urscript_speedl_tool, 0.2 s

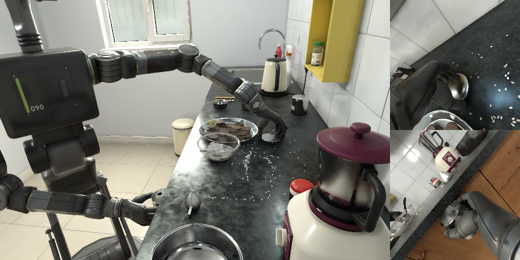R -139 556 655, 84 9 54, 54 0 -84, 68, tips 15 6 125, 21 88 126, 4 89 125, -12 89 121, -28 89 109. L 284 483 918, 0 100 -2, -100 0 -4, 72, tips 14 -2 124, 22 -89 125, 4 -89 125, -13 -82 121, -28 -84 109. Camera 1410, -3 42 91, 100 6 0

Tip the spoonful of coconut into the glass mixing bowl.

speedl(in_tool([0.000, 0.000, 0.000, 0.00, 0.00, 0.00]), a=5) # right
rq_move(113) # right
set_thumb([0.000, 0.000, 0.000]) # right
set_index([0.000, 0.000, 0.000]) # right
set_middle([0.000, 0.000, 0.000]) # right
set_ring([0.000, 0.000, 0.000]) # right
set_little([0.000, 0.000, 0.000]) # right
speedl(in_tool([0.150, 0.103, 0.006, 0.00, 0.00, 0.00]), a=5) # left
rq_move(104) # left
set_thumb([0.000, 0.000, 0.000]) # left
set_index([0.000, 0.000, 0.000]) # left
set_middle([0.000, 0.000, 0.000]) # left
set_ring([0.000, 0.000, 0.000]) # left
set_little([0.000, 0.000, 0.000]) # left
